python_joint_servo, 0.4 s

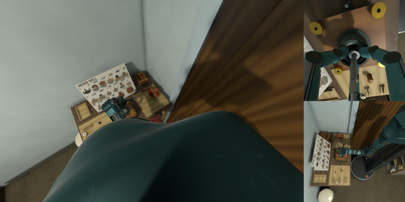R joints -7 6 103 -30 -81 -133, 461 -10 945, 1 0 -100, -73 69 -1, 24, tips 0 -20 152, 17 10 152, -18 10 152. Torso joints 824. Base. Camera 83 -34 1699, 38 -25 -89, -55 -84 0
arm.servo_j([-0.117, 0.105, 1.800, -0.521, -1.421, -2.317])
arm.gripper.move(0.024)
arm.move_thumb(0.000, -0.020, 0.152)
arm.move_index(0.017, 0.010, 0.152)
arm.move_middle(-0.018, 0.010, 0.152)
torso.move(0.824)
base.move(0.000, 0.000, 0.000)

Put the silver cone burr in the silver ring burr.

arm.servo_j([-0.117, 0.117, 1.853, -0.517, -1.478, -2.350])
arm.gripper.move(0.041)
arm.move_thumb(0.000, -0.030, 0.152)
arm.move_index(0.028, 0.016, 0.152)
arm.move_middle(-0.026, 0.015, 0.152)
